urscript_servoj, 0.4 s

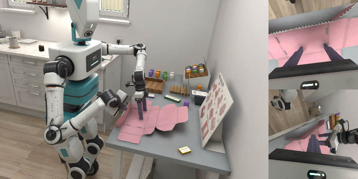R joints 14 33 -9 127 -98 89 -108, 370 -85 963, 10 77 -63, 39 55 74, 0. L joints 94 18 -106 100 -100 73 -97, 464 37 877, 19 0 -98, 3 100 0, 96. Torso joints 373. Base. Camera 623 -1055 1554, -19 89 -42, 97 24 7
servoj([0.2510, 0.5750, -0.1543, 2.2219, -1.7179, 1.5592, -1.8845]) # right
rq_move(255) # right
servoj([1.6330, 0.3190, -1.8559, 1.7400, -1.7514, 1.2694, -1.7008]) # left
rq_move(64) # left
set_torso([0.373])
set_base([0.000, 0.000, 0.0000])

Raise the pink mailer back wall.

servoj([0.3142, 0.6084, -0.0618, 2.0535, -1.5490, 1.6365, -1.7226]) # right
rq_move(178) # right
servoj([1.6135, 0.3133, -1.8692, 1.7278, -1.7549, 1.2575, -1.7108]) # left
set_base([0.000, 0.000, -0.0004])
